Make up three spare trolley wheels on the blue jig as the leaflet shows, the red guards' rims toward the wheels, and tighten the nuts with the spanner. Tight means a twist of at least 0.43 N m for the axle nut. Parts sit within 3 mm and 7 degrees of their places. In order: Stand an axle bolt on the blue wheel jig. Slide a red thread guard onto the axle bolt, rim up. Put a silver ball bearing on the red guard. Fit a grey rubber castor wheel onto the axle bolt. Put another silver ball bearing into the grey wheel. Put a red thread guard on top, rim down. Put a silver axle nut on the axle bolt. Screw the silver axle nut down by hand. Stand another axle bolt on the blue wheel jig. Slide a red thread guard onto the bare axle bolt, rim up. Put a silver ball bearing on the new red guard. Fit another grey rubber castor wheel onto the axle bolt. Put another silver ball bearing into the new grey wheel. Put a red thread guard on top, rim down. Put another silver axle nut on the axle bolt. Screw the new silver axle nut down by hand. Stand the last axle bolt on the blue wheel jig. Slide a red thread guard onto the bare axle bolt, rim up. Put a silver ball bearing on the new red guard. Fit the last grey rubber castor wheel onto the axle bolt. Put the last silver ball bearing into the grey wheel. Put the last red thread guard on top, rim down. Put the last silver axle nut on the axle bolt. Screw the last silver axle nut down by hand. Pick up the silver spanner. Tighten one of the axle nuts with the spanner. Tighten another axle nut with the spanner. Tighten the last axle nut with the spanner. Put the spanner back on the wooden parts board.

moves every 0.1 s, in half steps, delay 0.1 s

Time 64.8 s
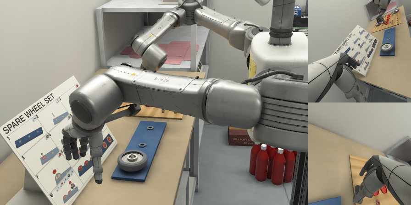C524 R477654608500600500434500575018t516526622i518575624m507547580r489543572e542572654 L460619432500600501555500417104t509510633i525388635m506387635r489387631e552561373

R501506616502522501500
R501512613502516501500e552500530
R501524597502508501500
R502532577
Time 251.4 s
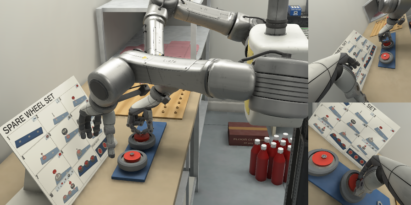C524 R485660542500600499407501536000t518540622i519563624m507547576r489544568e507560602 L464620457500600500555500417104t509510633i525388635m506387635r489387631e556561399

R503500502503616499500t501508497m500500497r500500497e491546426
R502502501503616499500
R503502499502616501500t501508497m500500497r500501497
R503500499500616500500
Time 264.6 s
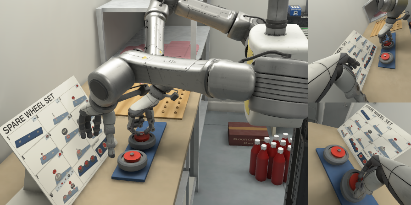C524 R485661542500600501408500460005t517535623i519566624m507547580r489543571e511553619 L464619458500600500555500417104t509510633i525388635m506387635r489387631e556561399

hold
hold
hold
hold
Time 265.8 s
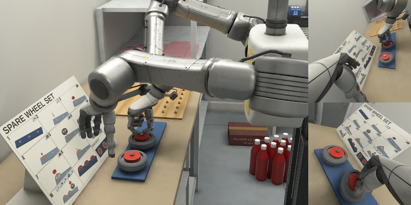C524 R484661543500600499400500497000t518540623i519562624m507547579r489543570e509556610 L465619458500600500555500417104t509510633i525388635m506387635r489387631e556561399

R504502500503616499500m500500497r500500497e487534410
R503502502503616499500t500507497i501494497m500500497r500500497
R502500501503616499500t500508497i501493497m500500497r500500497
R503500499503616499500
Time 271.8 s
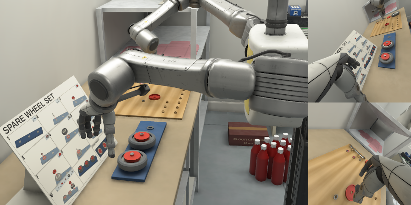C524 R489650662501600499489501599016t516528622i518574624m507547580r489544571e554558681 L464620458500600501555500417104t509510633i525388635m506387635r489387631e556561399

R509498623501414503500
R509498623501414503500
R507500622501414503500
R506504619501418503500
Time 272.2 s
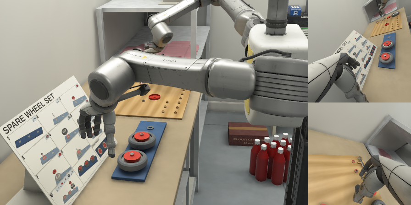C524 R491651687502600499435502576016t516528622i518574624m507547580r489544571e581560692 L465619458500600500555500417104t509510633i525388635m506387635r489387631e556561399

R505512609500446504500
R507520591501478506500
R505524557
R503522525e488504500
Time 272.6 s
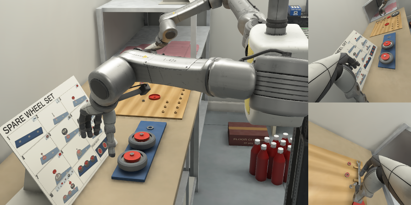C524 R492655705501600500418501558016t516528622i518574624m507547580r489544571e590564694 L464619458500600500555500417104t509510633i525388635m506387635r489387631e556561399

R500512507
R502504501
hold
hold
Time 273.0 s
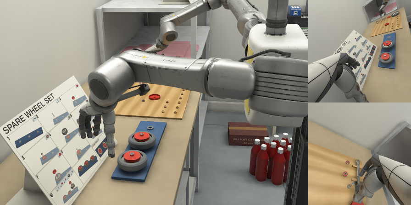C524 R492657706500600500419500558016t516528622i518574624m507547580r489544571e589564694 L464619458500600500555500417104t509510633i525388635m506387635r489387631e556561399

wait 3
R501498498
R499498497
hold
hold
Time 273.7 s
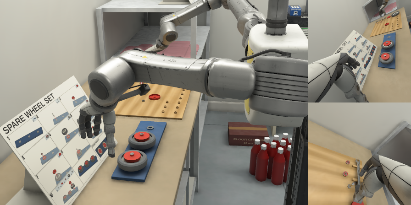C524 R491657706500600500419500558016t516528622i518574624m507547580r489544571e588564694 L465619458500600500555500417104t509510633i525388635m506387635r489387631e556561399

hold
R501508498
R501520498
R501534498
R501540498
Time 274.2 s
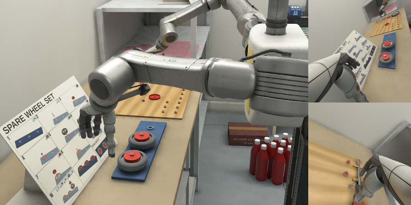C524 R491660705500600500419500558016t516528622i518574624m507547580r489544571e586565694 L465619458500600500555500417104t509510633i525388635m506387635r489387631e556561399

R501532498
R503520499
R503508499
hold
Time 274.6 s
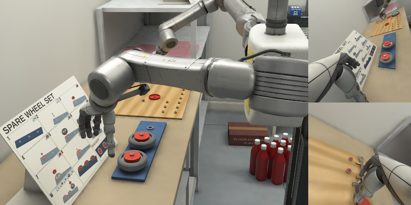C524 R491666705500600500419500558016t516528622i518574624m507547580r489544571e584567694 L464619458500600500555500417104t509510633i525388635m506387635r489387631e556561399

hold
Rt500501500i500498500
Rt501504500i501495500
hold
Rt501504500i501495500
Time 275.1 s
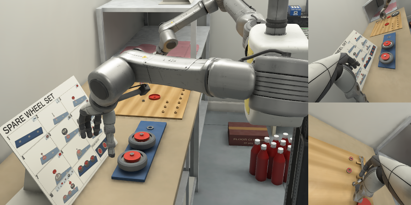C524 R491666705500600500419500558011t516531622i518570624m507547580r489544571e584567694 L464619458500600500555500417104t509510633i525388635m506387635r489387631e556561399

Rt501504500i500495500
Rt501504500i500495500
Rt500504501i500495500
Rt501504501i501495500
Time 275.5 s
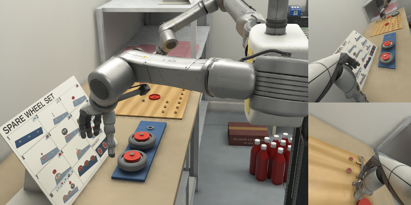C524 R491666705500600500419500558004t517535622i519564624m507547580r489544571e584567694 L464619458500600500555500417104t509510633i525388635m506387635r489387631e556561399

Rt501504500i501495500
Rt501506500i501495500
Rt501505500i500495500
Rt500502499i500498498
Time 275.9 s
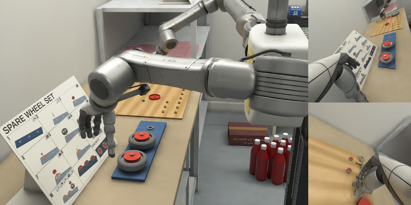C524 R491666705500600500419500558000t518540623i519560625m507547580r489544571e584567694 L464619458500600500555500417104t509510633i525388635m506387635r489387631e556561399

Rt500504498i500495497m500500498r500500498
Rt500506497i501494496m500500496r500500497
Rt500506498r500500497
Rt500506498i501494497m500500497r500500497
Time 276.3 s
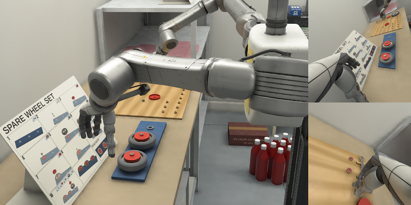C524 R491666705500600500419500558000t518540622i519559623m507547577r489544568e584567694 L464619458500600500555500417104t509510633i525388635m506387635r489387631e556561399

Rt500506498m500500497r500500497
Rt500507498m500500497r500500497
Rt500507498i501493497m500500497r500501497
R503496499t500507498m500500497r500501497
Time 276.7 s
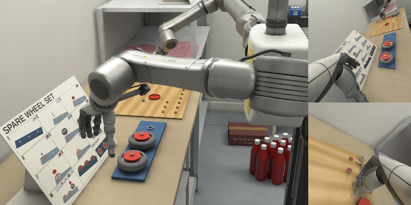C524 R491666705500600500419500558000t518540622i519559624m507547573r489544564e584567694 L464619458500600500555500417104t509510633i525388635m506387635r489387631e556561399

R503488499t500506498m500500497r500501497
R501478494
R501476475t500507498m500501497r500501498
R502478454500498500500t500507498
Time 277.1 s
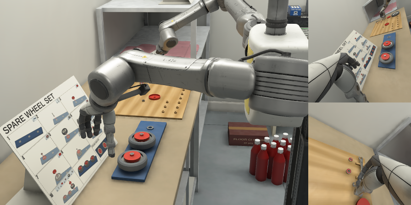C524 R491663703500600500419500558000t518540622i519559624m507547570r489545561e585566694 L465619458500600500555500417104t509510633i525388635m506387635r489387631e556561399

R503486431500496500500t500507498r500501499
R503494412500492500500t500507497m500501499
R503498403502492501500t500506497e478488494
R503498403502492501500t500506497e472488492
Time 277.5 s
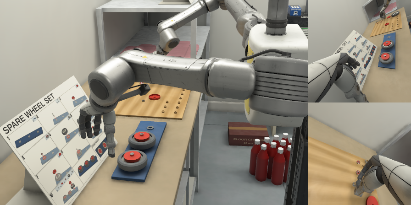C524 R491661687499600500416499555000t518540622i519559624m507549568r489546560e584564694 L464619458500600500555500417104t509510633i525388635m506387635r489387631e556561399

R503498403500490500500t500506498e466492491
R503500403500490500500t500507498
R503500403499490502500t500507498
R503500403499492502500t500507498
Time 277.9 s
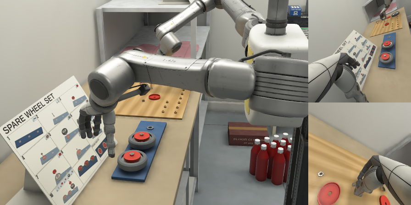C524 R491661668498600501413498549000t518540622i519558624m507549568r489546560e577563692 L464619458500600500555500417104t509510633i525388635m506387635r489387631e556561399

R503498403500492500500t500507498
R503498403500490500500t500507498
R502498405500490500500t500507498e438496478
R504500406500492500500t499507498e431496471
